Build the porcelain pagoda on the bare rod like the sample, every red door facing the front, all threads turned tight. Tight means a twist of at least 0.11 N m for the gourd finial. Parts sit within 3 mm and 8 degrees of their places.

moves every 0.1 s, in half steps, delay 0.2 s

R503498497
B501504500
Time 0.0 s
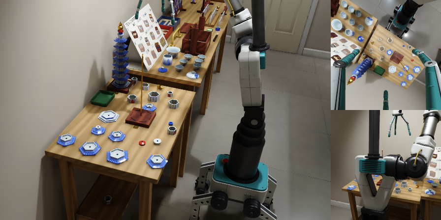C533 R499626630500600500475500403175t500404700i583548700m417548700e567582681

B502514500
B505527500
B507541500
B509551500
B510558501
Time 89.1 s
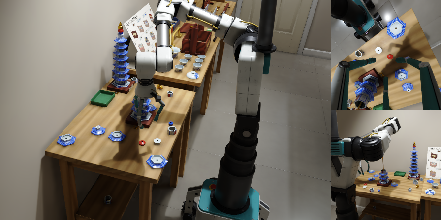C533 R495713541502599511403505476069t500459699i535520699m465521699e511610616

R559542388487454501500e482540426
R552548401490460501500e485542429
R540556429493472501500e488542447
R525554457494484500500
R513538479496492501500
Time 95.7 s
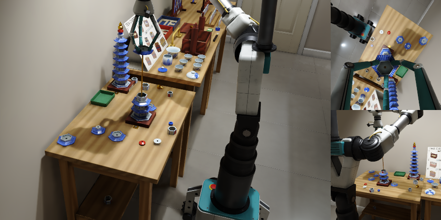C533 R485647590501600500404501528044t500472699i520512699m472517700e545586657

R500498497501500501500
hold
hold
R503504500503504500500
R504512502503508500500
R504522502503508500500
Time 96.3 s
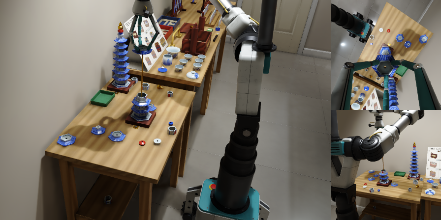C533 R484648591500600501404500528044t500472699i520512699m472517700e545587657

R501534499503506500500
R502554496507502499500
R500574494511500497500
R500592492516500496500e468522484
R499600490517500495500
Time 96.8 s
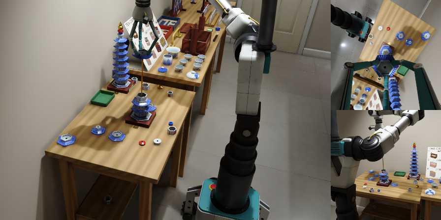C533 R484658592502600506405500532044t500472699i520512699m472517700e543589657

R500608489519500493500
R499612490517500495500
R500620492513500496500
R500624492t501508499m513493497e465552492
R502624493e469556497
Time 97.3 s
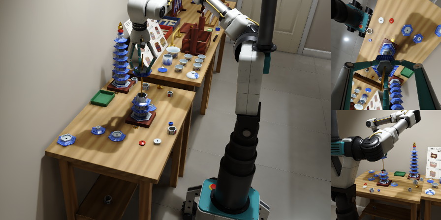C533 R484681591506598517405500532044t500472699i520512699m472517700e534596652

R502618493e473554498
R502596493
R500568494
R500536494
Rt500506498i494496498m511495497
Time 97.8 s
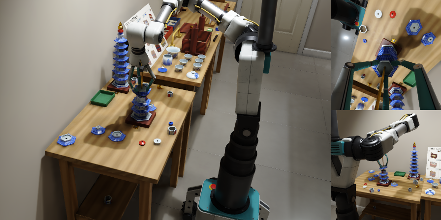C533 R484701591506598518405500532044t500472699i519512699m471517700e529605651

Rt500502499i498498499m504498499
Rt500499500i501500500m500501500
R502498496t500499500i502501500m500501500
Rt500498500i502501500m500501500
Rt500498500i503502500m499501500
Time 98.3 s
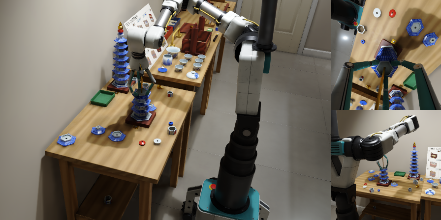C533 R484703590506598518405500532048t500470699i520513699m468519700e528607651

Rt500495500i506504500m496502500
Rt500495500i509505500
Ri508503500m499500499
Rm502499499
Rm503498500
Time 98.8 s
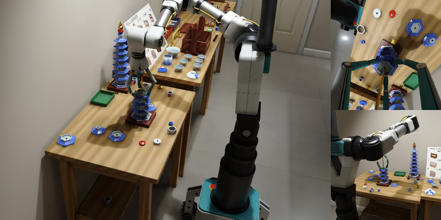C533 R484703590506598517405500532061t500464699i530518699m465520700e529607651

hold
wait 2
R496476482
R489454463t500502501i498499501m503498500
R480432433t500504501i496498501m505497500
R475420416501498501500t500505500
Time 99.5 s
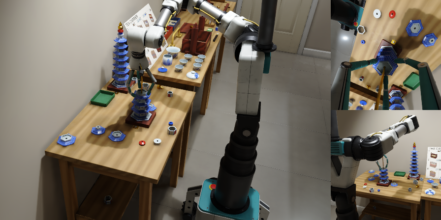C533 R484701588506598517405500532059t500464699i531518699m469518700e528605650

R476400420499494501500t500504499i496497499m505498499
R486380442499490501500t500508498i490494497m510494497e499448459
R494364467497486503500t500500501i499500500m501500500e519440482
R500356486497484503500t500498501i503502501m497502501e530436494
R502354496497484503500
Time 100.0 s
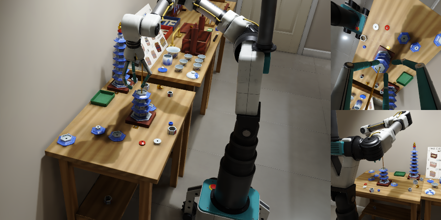C533 R479680576504598517404499527039t500473699i522513698m479513698e526596640

R503356503497484503500
R505362520496482504500
R508370543496480504500
R510392577496480504500e555480558
R511418603497478503500e563494575
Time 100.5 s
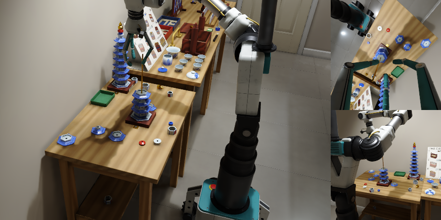C533 R479649579499599514401497514048t500470700i526515699m474515699e533585642

R511444625497480503500
R513464635497480503500
R514478639497482503500
R514488642498482504500e572540589
R513494640498482504500e575542584
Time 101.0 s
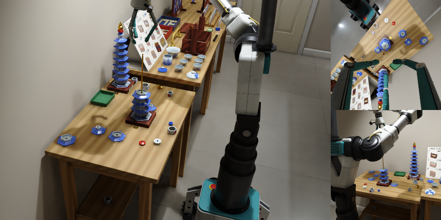C533 R481640602495599511400495501048t500470700i526515699m474515699e547587659

R514498639498484504500
R514498639500484503500
R514500642500484503500
R514498642501484504500
R514500642500484506500e571546551
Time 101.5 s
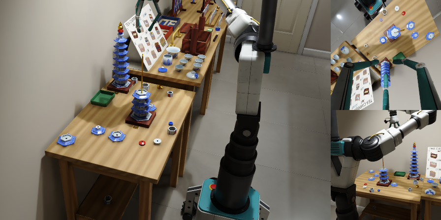C533 R484640632491599508401492489048t500470700i526515699m474515699e562596674

R513512637500482506500e573546547
R513530629500480506500
R512562611500480506500
R511592589500480506500
R509616561500480506500
